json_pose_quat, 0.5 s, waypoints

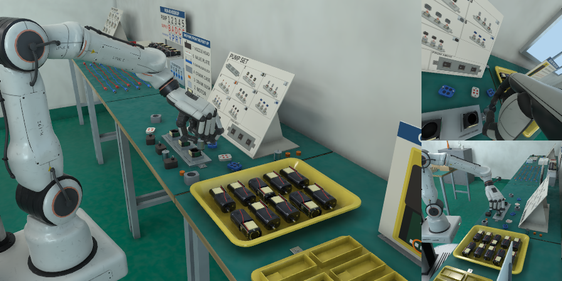R 531 3 72, -1 -5 -100, 58 -81 3, 8, tips 25 46 154, 25 86 156, 9 64 89, -15 61 80, -31 59 73. Base. Camera -145 -846 585, 59 69 -42, 76 -65 -2
{"arm": {"position": [0.531, 0.003, 0.072], "rotation": [0.021, 0.952, 0.305, -0.014], "gripper": 0.008, "thumb": [0.025, 0.046, 0.154], "index": [0.025, 0.086, 0.156], "middle": [0.009, 0.064, 0.089], "ring": [-0.015, 0.061, 0.080], "little": [-0.031, 0.059, 0.073]}, "base": [0.000, 0.000, 0.000]}

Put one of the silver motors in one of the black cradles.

{"arm": {"position": [0.540, 0.043, 0.065], "rotation": [0.021, 0.922, 0.386, -0.017], "gripper": 0.000, "thumb": [0.026, 0.055, 0.151], "index": [0.027, 0.076, 0.152], "ring": [-0.015, 0.062, 0.079], "little": [-0.030, 0.059, 0.073]}}
